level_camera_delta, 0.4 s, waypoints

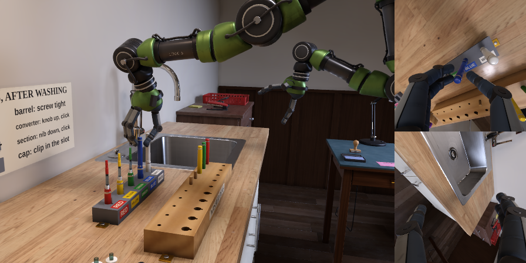R 304 164 1342, -56 70 44, -54 -72 44, 126, tips 0 -75 146, 12 74 147, -12 74 147. L -155 220 937, -17 98 -11, 80 20 57, 22, tips 0 20 145, 12 -19 146, -12 -19 146. Base. Camera 365, 0 20 98, 100 -2 0

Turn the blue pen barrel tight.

R500500499500500500500i500500500m500500500 L497500500503371499499t500500500i500500500m500500500 B500500500
